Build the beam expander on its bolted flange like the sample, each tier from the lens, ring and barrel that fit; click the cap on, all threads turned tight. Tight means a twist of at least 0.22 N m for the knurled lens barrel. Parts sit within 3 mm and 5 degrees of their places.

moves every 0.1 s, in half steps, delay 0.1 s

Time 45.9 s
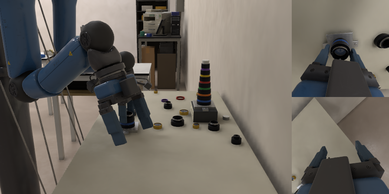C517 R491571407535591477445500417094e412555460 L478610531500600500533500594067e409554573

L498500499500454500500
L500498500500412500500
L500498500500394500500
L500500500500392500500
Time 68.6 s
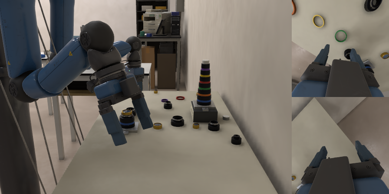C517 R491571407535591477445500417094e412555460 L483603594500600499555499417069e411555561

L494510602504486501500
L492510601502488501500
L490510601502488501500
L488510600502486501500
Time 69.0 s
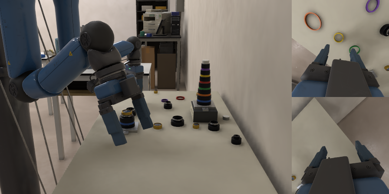C517 R491571407535591477445500417094e412555460 L482605616500600499563500422069e421555565

L484512599502486501500
L484514591502488501500
L487514575502490501500
L488516553
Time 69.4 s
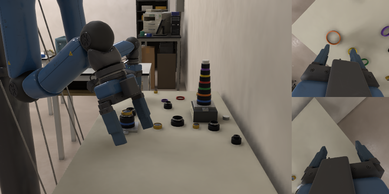C517 R491571407535591477445500417094e412555460 L479608636500600499570500429069e428555574

L493518533
L496510515
L498502506
hold
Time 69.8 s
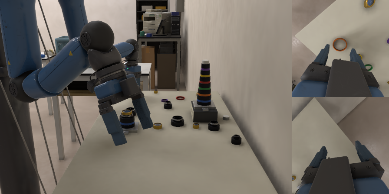C517 R491571407535591477445500417094e412555460 L478611641500600500570500429069e430554577

hold
hold
L499514502
L497528503
L498534501
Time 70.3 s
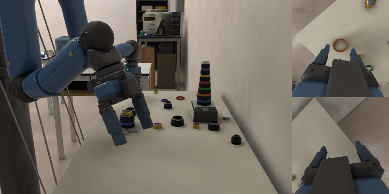C517 R491571407535591477445500417094e412555460 L477614641500600500570500429069e430554577

L500532500
L500524500
L500514500
L500506500
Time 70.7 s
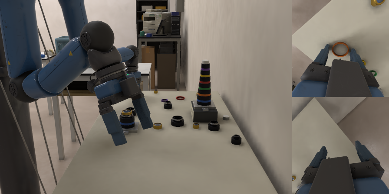C517 R491571407535591477445500417094e412555460 L477619641500600500570500429069e430554577

hold
hold
L500500500500498500477
hold
hold
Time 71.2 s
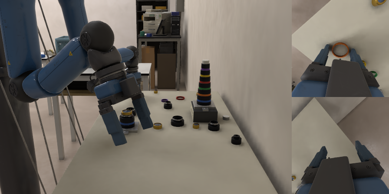C517 R491571407535591477445500417094e412555460 L477620641500600500571500430069e430554577

hold
hold
hold
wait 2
L502484494500498500500
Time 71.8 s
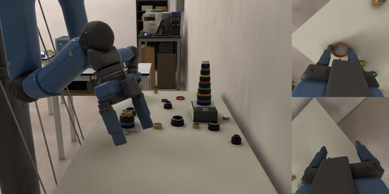C517 R491571407535591477445500417094e412555460 L477620641500600500571500430054e430554577

L505470483500494500500
L509468459500490500500
L513470435500488500500
L516474415498488499500
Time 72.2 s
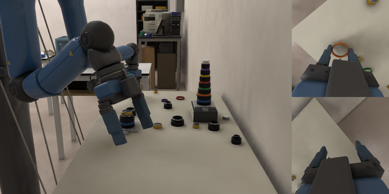C517 R491571407535591477445500417094e412555460 L479614635500600501575501434054e427555572

L517478405498488499500
L513482402498486499500
L513482402498486499500
L512482400498486499500
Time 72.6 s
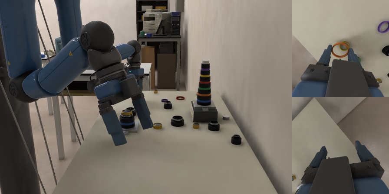C517 R491571407535591477445500417094e412555460 L482609614500600500581500442054e418555563

L510482399498486499500
L505482400498488499500
L504482400498488499500
L502482399498486499500
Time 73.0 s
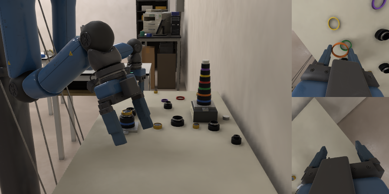C517 R491571407535591477445500417094e412555460 L483605591500600501587501450054e409554561

L499482401498486499500
L497482400498486499500
L495484400498486499500
L493484399498488499500
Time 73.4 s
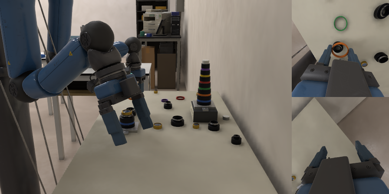C517 R491571407535591477445500417094e412555460 L483600569500600501592500460054e403553566

L491484399498488501500
L489486400498486501500
L488488402498486499500
L486494410498488499500
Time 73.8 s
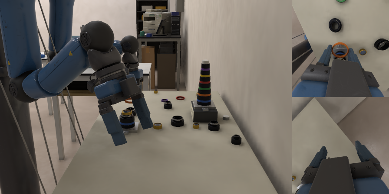C517 R491571407535591477445500417094e412555460 L480597547500600501595500469054e406554572

L487502422498490501500
L491512446498494501500
L495516470
L498512485
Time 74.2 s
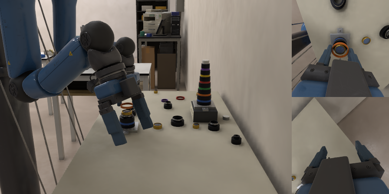C517 R491571407535591477445500417094e412555460 L478598533500600500597500475054e410554573

hold
hold
L500500500
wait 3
L500518500
